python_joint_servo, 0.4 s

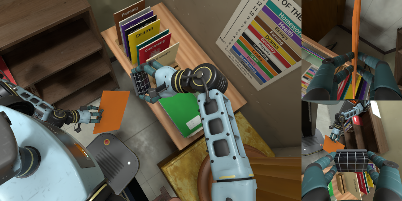R joints 141 41 -129 102 -8 65 139, 415 -33 1205, -23 71 -67, 40 70 60, 67, tips 19 -42 132, 19 41 132, -19 41 132, -19 -42 132. L joints -12 64 -68 136 -39 -51 23, 263 135 796, 64 -32 -70, -2 90 -44, 0, tips 19 16 128, 19 0 126, -19 0 127, -19 16 129. Torso joints 726. Base. Camera 246 -188 1724, 25 18 -95, 65 -76 3
right.servo_j([2.465, 0.721, -2.257, 1.779, -0.137, 1.133, 2.432])
right.gripper.move(0.067)
right.move_thumb(0.019, -0.042, 0.132)
right.move_index(0.019, 0.041, 0.132)
right.move_middle(-0.019, 0.041, 0.132)
right.move_ring(-0.019, -0.042, 0.132)
left.servo_j([-0.217, 1.119, -1.185, 2.382, -0.687, -0.882, 0.394])
left.gripper.move(0.000)
left.move_thumb(0.019, 0.016, 0.128)
left.move_index(0.019, 0.000, 0.126)
left.move_middle(-0.019, 0.000, 0.127)
left.move_ring(-0.019, 0.016, 0.129)
torso.move(0.726)
base.move(0.000, 0.000, 0.000)

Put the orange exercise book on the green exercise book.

right.servo_j([2.449, 0.733, -2.275, 1.753, -0.480, 1.170, 2.406])
right.gripper.move(0.052)
right.move_thumb(0.019, -0.023, 0.130)
right.move_index(0.017, 0.011, 0.126)
right.move_middle(-0.020, 0.010, 0.126)
right.move_ring(-0.020, -0.011, 0.126)
left.servo_j([-0.237, 1.124, -1.247, 2.334, -0.984, -0.839, 0.270])
left.move_thumb(0.019, 0.005, 0.123)
left.move_index(0.019, 0.014, 0.117)
left.move_middle(-0.019, 0.024, 0.108)
left.move_ring(-0.019, -0.013, 0.113)
